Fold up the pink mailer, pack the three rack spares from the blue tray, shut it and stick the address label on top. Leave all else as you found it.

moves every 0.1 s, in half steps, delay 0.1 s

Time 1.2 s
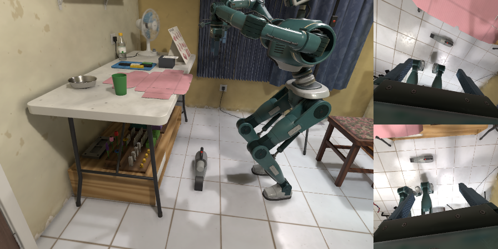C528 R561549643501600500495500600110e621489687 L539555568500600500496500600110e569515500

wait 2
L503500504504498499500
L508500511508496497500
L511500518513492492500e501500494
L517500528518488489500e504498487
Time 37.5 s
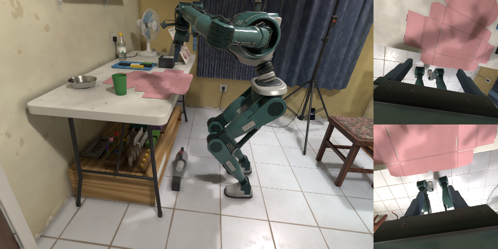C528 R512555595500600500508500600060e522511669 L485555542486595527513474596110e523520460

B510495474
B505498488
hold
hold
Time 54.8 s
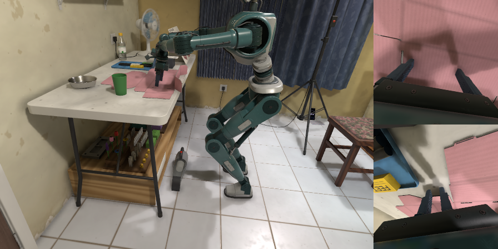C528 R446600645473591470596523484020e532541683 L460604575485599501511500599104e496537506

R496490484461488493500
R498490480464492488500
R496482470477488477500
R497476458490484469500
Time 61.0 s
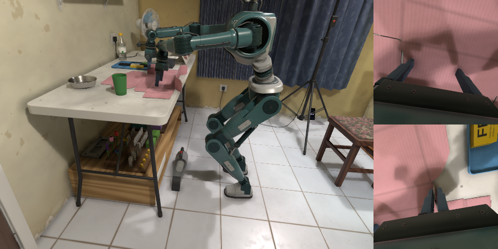C528 R439595628491600501507500600010e514533654 L460604575485599501511500599104e496537506

hold
R498502502500500500497
hold
hold
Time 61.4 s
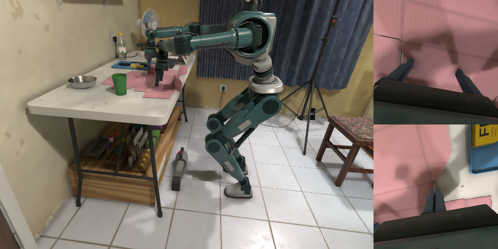C528 R439595627491600500506501600002e513533653 L460604576485599501511500599104e496537506

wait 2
R504498503502502498507
R510492503502502496500
R516484502501500494500
R520480500
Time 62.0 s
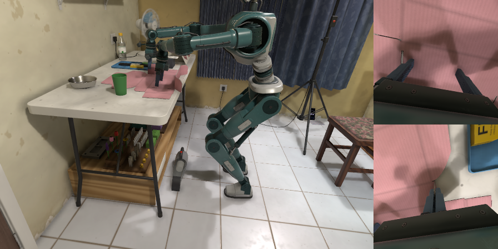C528 R440595627492600500507501600003e514533655 L461604576485599501512500599104e496537506

R526478499501500496500
R532480498
R534482496500498498500e512482535
R534486494500498502500
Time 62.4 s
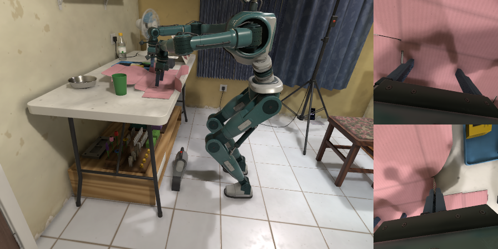C528 R446591628493600501508500600003e517530663 L461604576486599502514500599104e496537506

R535490494501498506500
R535494492499498512500
R533500492498498520507
R533504492501498526500
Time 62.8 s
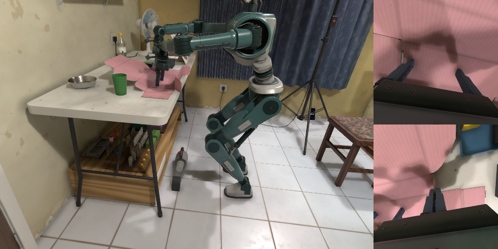C528 R452589627484599502508499600003e522529673 L462604576486599502514500599104e496537506

R531510492502498530500
R532518494502498532500
R530524494502496530500
R528530495501496528500
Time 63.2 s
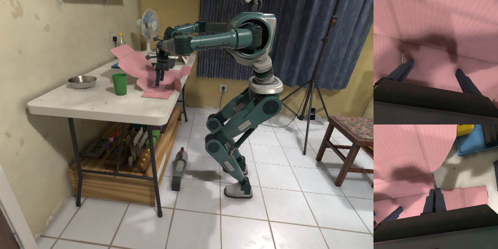C528 R458588627458591504508500600003e530530683 L462604576486599502514500599104e496537506

R524532495501498526500
R520534496503498522500
R516534496502498518500
R514530496502498514500
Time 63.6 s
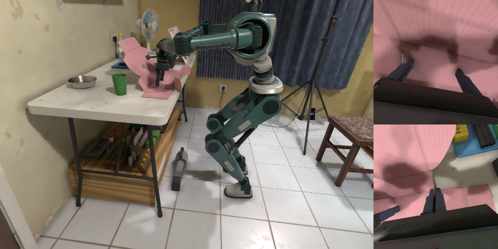C528 R462590626440579505508500600003e534534687 L462604576486599502514500599104e496537506

R510526497501498506500
R504522498
hold
hold
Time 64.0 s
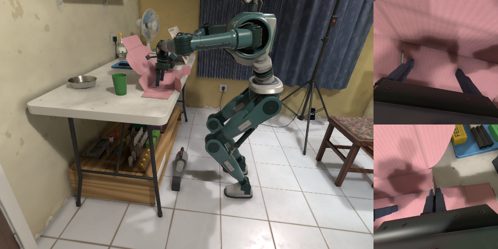C528 R463592626435575505508500600003e535535688 L462604576486599502514500599104e496537506

R504526500501498492505
R510532499501500488500
R516542498498502484500
R522550497500504480500e493502493
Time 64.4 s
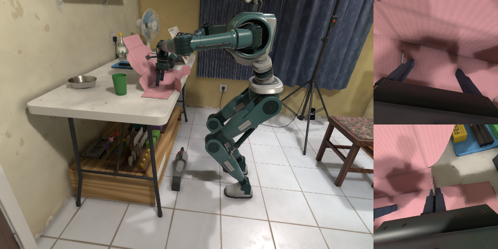C528 R464593626436577505509501600003e535535688 L462604576486599502514500599104e496537506

R522556499499506476500
R520556502499506476500
R516554502498504482500
R510550503498504486500
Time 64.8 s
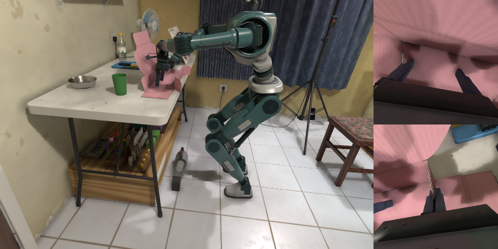C528 R469599625445584506512501599003e534536686 L462604576486599502514500599104e496537506

R502542504
R501542506
hold
hold
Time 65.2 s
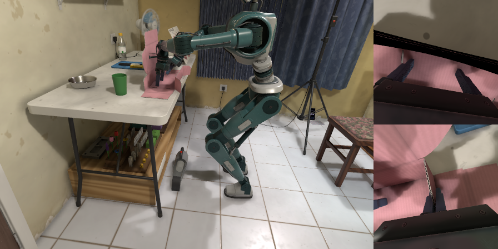C528 R470602625447585506512500599003e534538686 L461604576485599502513500599104e496537506

hold
R497520504500502496490
hold
hold
hold
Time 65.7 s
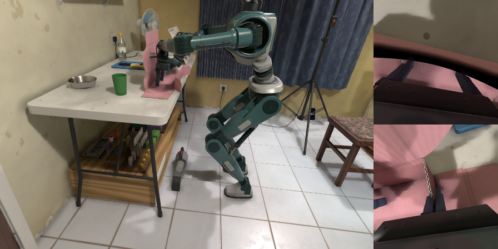C528 R470602625447584506512500599002e534538686 L461604576486599502513500599104e496537506

L497516494
L495502495
R497520506499502494500 L496478497500498498500
L496448498500500500500
L498420502e497454492
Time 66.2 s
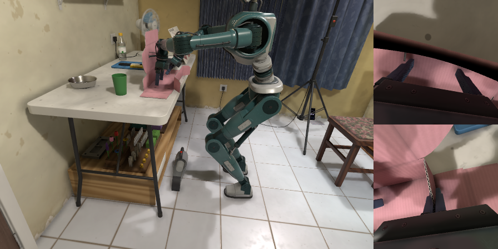C528 R469602625447584506512500599002e534538686 L461598575486599501513500599104e496534506

L502412500500504500460
L509424493498514500460
L520444483496526500460
L533468472492540501460
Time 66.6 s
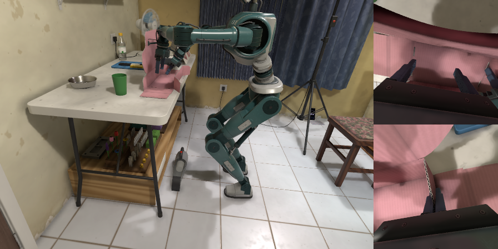C528 R469602625447584506512500599002e534538686 L463583574486599502520501598090e496527504

L546488466490552503460
L552498461490558503460
L552500461488560503460e516488450
L550500462488560501460e517488454
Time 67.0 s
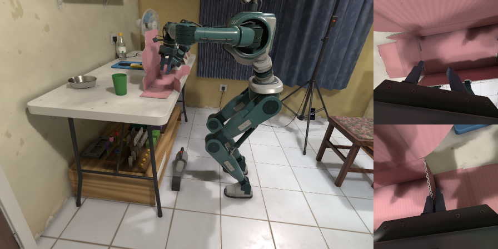C528 R469602625447584506512500599002e534538686 L472580567484599501555508583054e498524494

L550502462488560501463e518490453
L552502461490560501500
L552500461490560503500
L552500461488558503500
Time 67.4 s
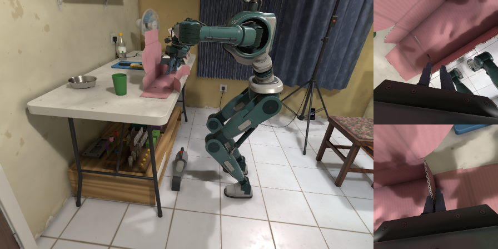C528 R469602625447584506512500599002e534538686 L484580558482598502585515550018e502522484

L552502461488558501500
L550500462488558501500
L546500464490556503500
L539500471492546501500
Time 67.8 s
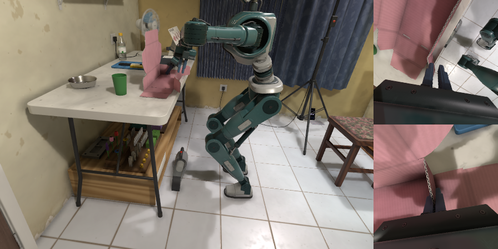C528 R469602625447584506512500599002e534538686 L496579549479598503598521503012e509522472

L528500480494532501500e517492478
L513502490496516500500
hold
hold
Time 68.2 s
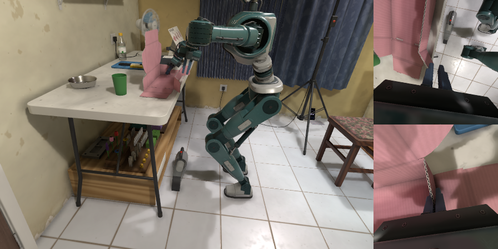C528 R469602625447584506512500599002e534538686 L500579546479598503597521487012e511521469

hold
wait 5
L494518497
L491538493500502502500
L489558491
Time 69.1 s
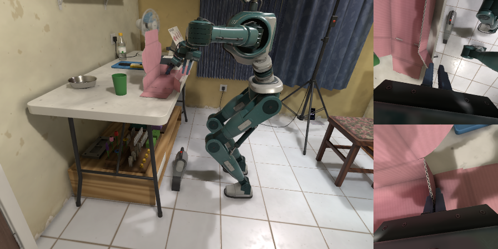C528 R469602625447584506512500599002e534538686 L499582546479598503597521487012e512523469

L487570490500500504500
L489570491501500506500
L493562495
L496548498500500504500
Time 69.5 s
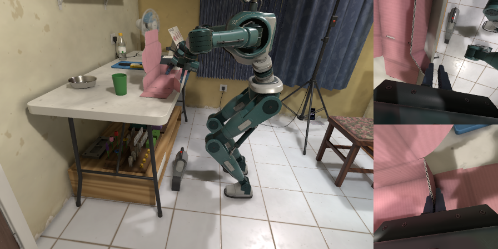C528 R469602625447584506512500599002e534538686 L497594544476597503596524487012e513528468

L494534497
L472520483
L448508468e516486482
L438502473e510486487
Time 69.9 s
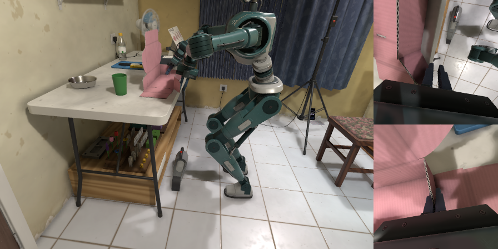C528 R469602625447584506512500599002e534538686 L493602541475597504596525487012e515531466

L442500489500500500504e498492502
L450498504500500496500
L457496513499500494518
L469500524499500490500
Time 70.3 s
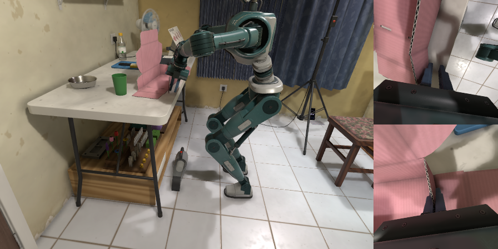C528 R469602626447584507513500599002e534538686 L483602539476597503596524487016e514530466

L477500529498500486519
L486498534498500484500
L494498535498500484521
L504500532498500484500
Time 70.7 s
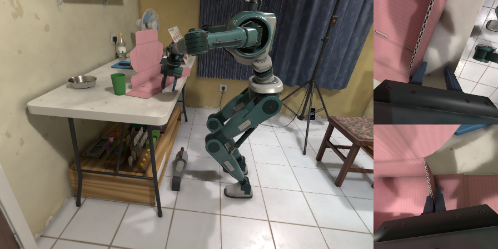C528 R469602626447584507513500599002e534538686 L478602546487599502598514487048e507530476

L511500527498500486509
L509500523499500490500
L507500521499500492496
L507500525
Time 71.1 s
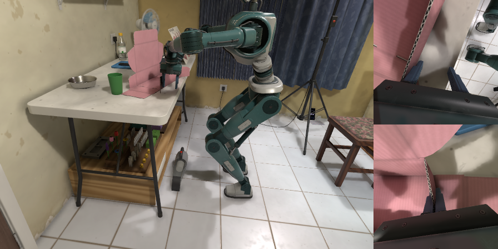C528 R469602626447584507513500599002e534538686 L479601551495600501599505487062e504530481

L510500533500500498486
L513500537
L515500537500500500477
L512502529
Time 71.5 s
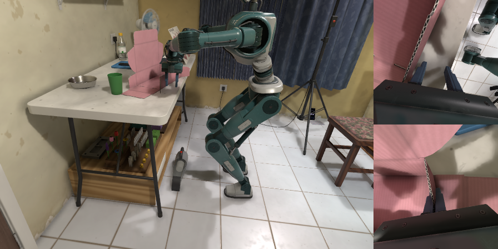C528 R469602626447584507513500599002e534538686 L482601558497600501599503487040e501531487

L507502521500500500479
L499500512
L497500506
L496500502
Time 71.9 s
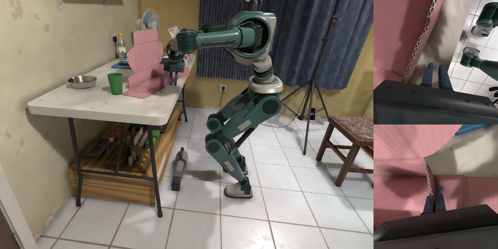C528 R469602626447584507513500599002e534538686 L483601562497600501599503487015e500532489

hold
hold
L498500500500500500516
hold
